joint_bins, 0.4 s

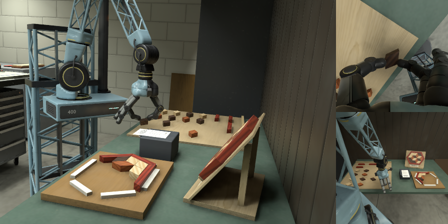R joints -65 8 -38 143 9 31 136, 383 180 57, 0 0 -100, -44 -90 0, 26, tips 0 -27 158, 30 108 169, 0 23 160, -30 116 165. Torso joints 455. Base. Camera 1388 -509 361, -76 62 -21, 62 78 6

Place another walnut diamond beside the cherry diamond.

156 129 112 103 126 153 106 19 128 128 128 128 128 128 128 128 128 128 128 128 128 128 128 128
